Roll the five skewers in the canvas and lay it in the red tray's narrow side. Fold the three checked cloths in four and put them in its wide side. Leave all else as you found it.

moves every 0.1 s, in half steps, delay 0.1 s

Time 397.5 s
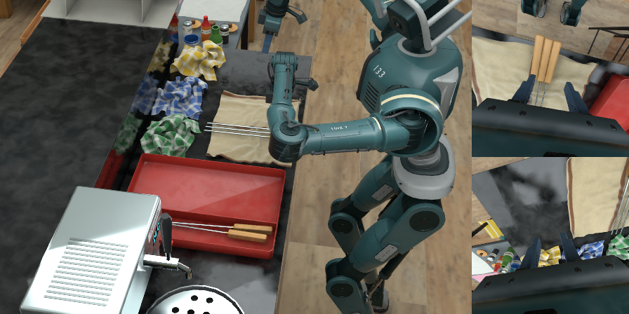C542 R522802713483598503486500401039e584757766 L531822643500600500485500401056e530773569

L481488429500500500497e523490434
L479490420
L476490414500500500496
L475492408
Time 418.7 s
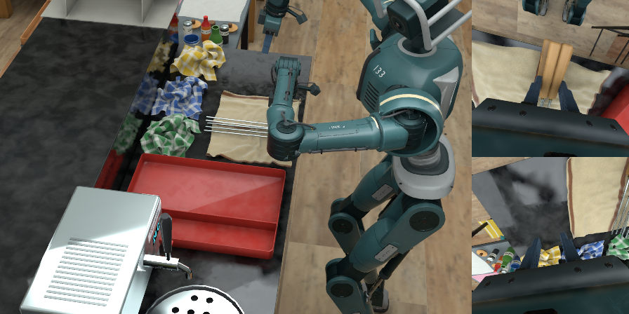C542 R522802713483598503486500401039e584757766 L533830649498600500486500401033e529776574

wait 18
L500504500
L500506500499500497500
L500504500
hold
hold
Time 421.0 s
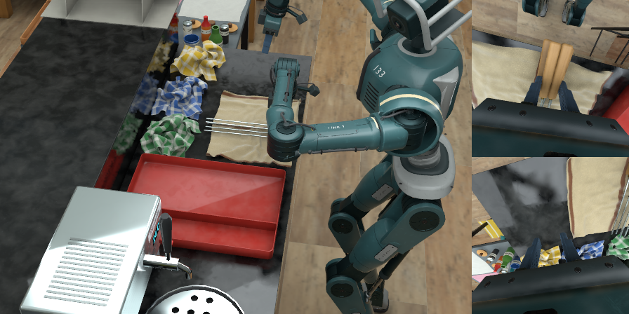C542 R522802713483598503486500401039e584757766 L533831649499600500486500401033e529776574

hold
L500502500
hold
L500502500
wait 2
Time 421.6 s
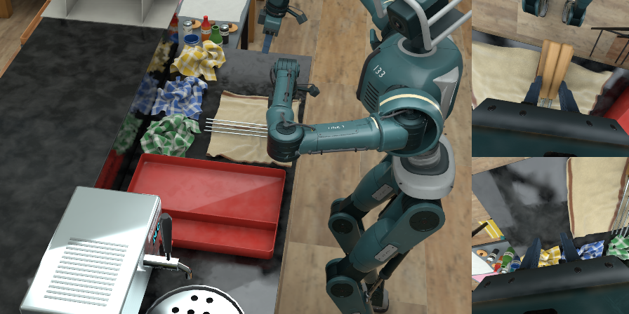C542 R522802713483598503486500401039e584757766 L533831649499600500486500401033e529777574

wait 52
L500498500500500500510
L500498500500500500509
L500500500
hold
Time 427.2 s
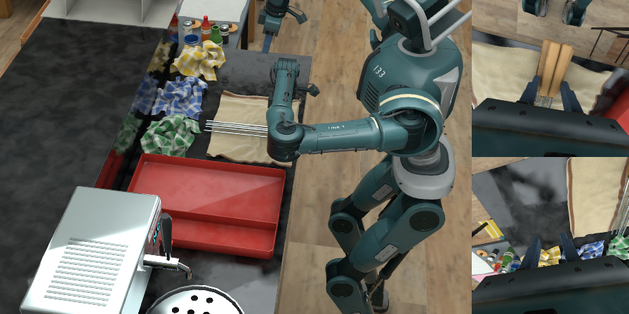C542 R522802713483598503486500401039e584757766 L533831649499600500486500401042e529777574

hold
hold
L500490500
L500482500
L500474500
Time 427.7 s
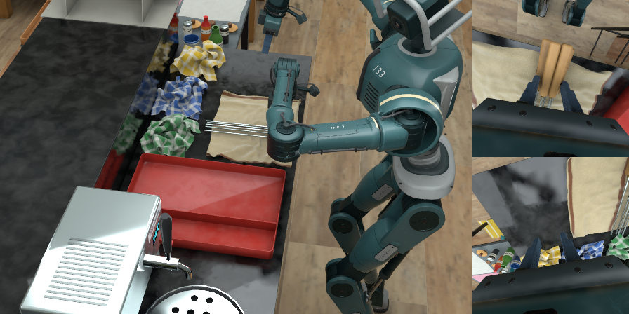C542 R522802713483598503486500401039e584757766 L533831649499600500486500401042e529776574

L500470500
L497468501
L497470501
L489474502501500506500e501480498
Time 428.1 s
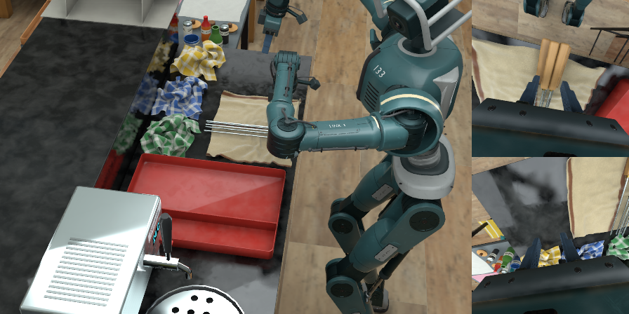C542 R522802713483598503486500401039e584757766 L533824649499600500486500401042e529773574

L477478501502500511500e502476497
L462478503502500516500
L449478504503500517500
L435478507503500517500
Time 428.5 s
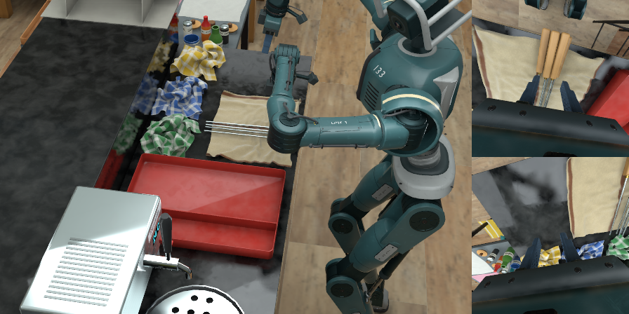C542 R522802713483598503486500401039e584757766 L529819649494600501486500401042e530769574

L423478506503500517500
L418480507502500516500
L412480508502500516500
L410480509503502517500
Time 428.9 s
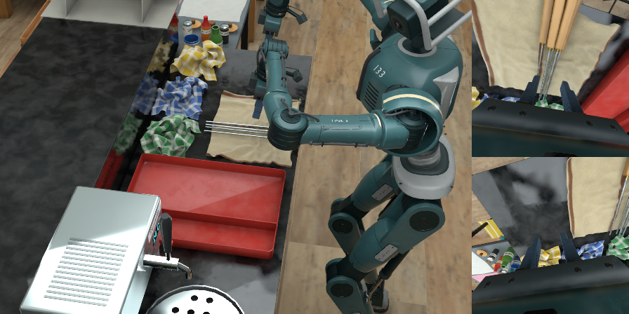C542 R522802713483598503486500401039e584757766 L512814650480598503486500401042e530767574

L410480509503500517500e500488510
L412482508503500517500e500488514
L414482509503500517500e500494514
L422484508503500517500e499496516
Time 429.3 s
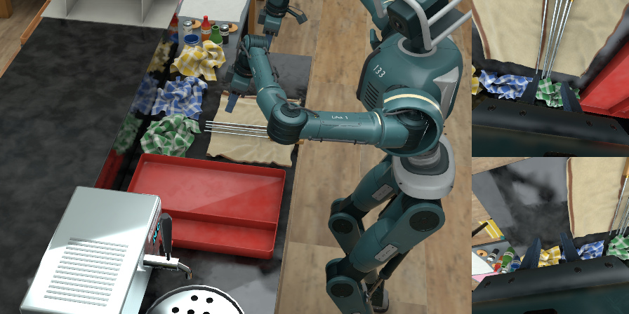C542 R522802713483598503486500401039e584757766 L492810651469595504486500401042e530765577

L431486506503500517497
L443488505503500517497
L456490504503500517500
L476494503502500511500
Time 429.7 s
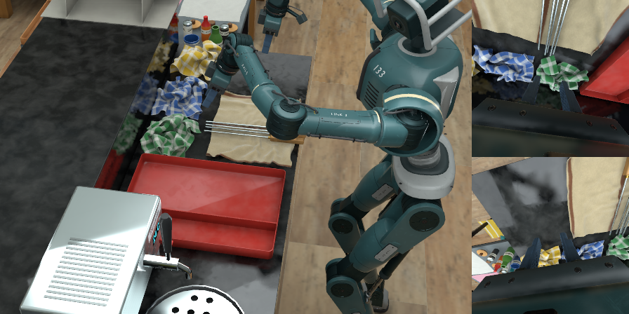C542 R522802713483598503486500401039e584756766 L476807652458590506486500401039e529764580

hold
hold
hold
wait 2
B498502500
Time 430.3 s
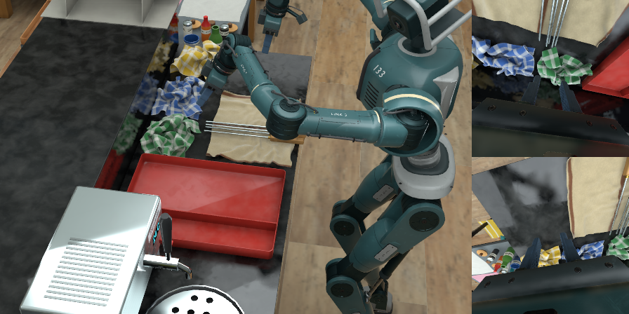C542 R522802713483598503486500401039e584756766 L473806652453588506486500401039e529764581

B493507500
B485514500
B478522499
B472527499
